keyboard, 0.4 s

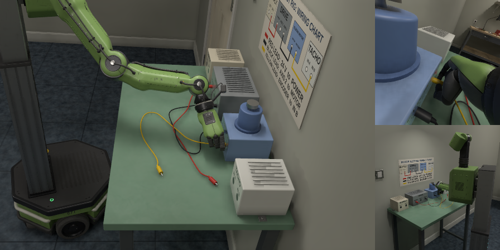R 186 823 981, 32 95 0, 15 -6 -99, 3, tips 14 35 105, 18 59 108, 6 45 63, -10 43 56. Base. Camera 857, 5 60 80, 100 -9 0

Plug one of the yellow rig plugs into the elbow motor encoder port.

> a12 r16 s4 k2 e1 j1 z13 thumb 1 -10 2 index -1 11 0 middle 0 -1 4 ring 0 -2 4 B 0 0 0.1
